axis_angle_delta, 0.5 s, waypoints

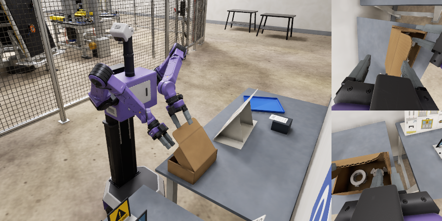R 503 -137 961, 82 5 -58, 6 -100 0, 24. L 529 -59 1069, 57 3 -82, -82 -4 -57, 80. Base. Camera 1171 -939 1733, -58 66 -47, 75 66 0

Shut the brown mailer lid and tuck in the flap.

right position: 6.2 -7.0 -1.2; rotation: 0.46 0.77 0.45 26.2; gripper: 1.0
left position: 0.1 0.0 -0.1; rotation: 0.09 -0.98 -0.19 0.1; gripper: 8.0
base: 0.0 0.0 0.0
